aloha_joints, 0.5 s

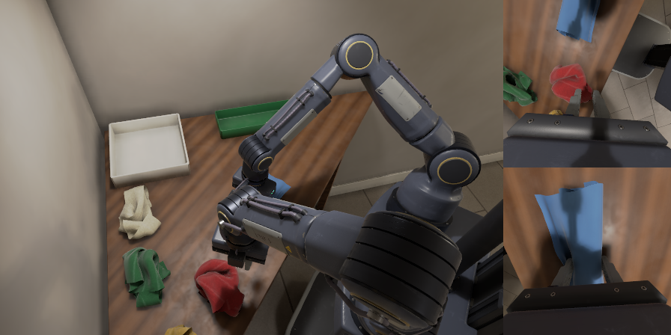R joints -10 62 25 89 -52 55 -26, 469 22 17, 0 0 -100, 100 0 0, 52. L joints 3 16 4 117 -28 50 -55, 382 235 132, 0 -1 -100, -97 -26 1, 22. Torso joints 460. Base. Camera 223 521 889, 28 -55 -78, -86 -50 4
[0.049, 0.283, 0.072, 2.047, -0.480, 0.881, -0.969, 0.20, -0.169, 1.078, 0.443, 1.552, -0.905, 0.965, -0.459, 0.47, 0.460, 0.000, 0.000, 0.000]

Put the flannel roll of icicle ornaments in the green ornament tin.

[0.049, 0.283, 0.072, 2.047, -0.481, 0.881, -0.969, 0.20, -0.172, 1.078, 0.442, 1.553, -0.908, 0.962, -0.456, 0.44, 0.460, 0.000, 0.000, 0.000]
